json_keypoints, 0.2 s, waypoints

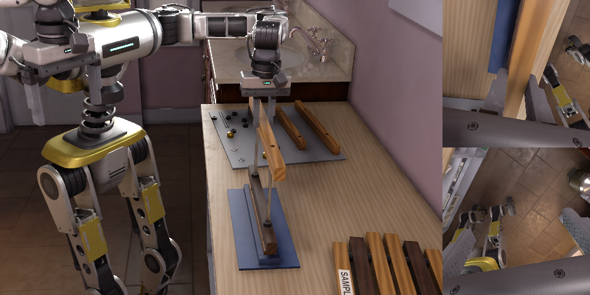R 336 -322 437, 0 0 -100, 0 -100 0, 110. L 453 129 286, -1 1 -100, -74 -68 0, 22. Base. Camera 1054 -799 778, -55 70 -46, 78 62 1
{"right": {"points": [335.8, -321.9, 557.3, 335.8, -256.8, 437.4, 335.8, -386.8, 437.2]}, "left": {"points": [453.6, 128.0, 406.2, 437.4, 114.6, 286.2, 468.3, 143.0, 286.2]}, "base": [0.0, 0.0, 0.000]}

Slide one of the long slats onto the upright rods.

{"right": {"points": [335.7, -321.9, 557.3, 335.7, -256.8, 437.4, 335.7, -386.8, 437.3]}, "left": {"points": [453.4, 128.2, 391.7, 439.6, 116.6, 271.7, 466.1, 141.0, 271.7]}, "base": [-0.1, 0.0, 0.000]}
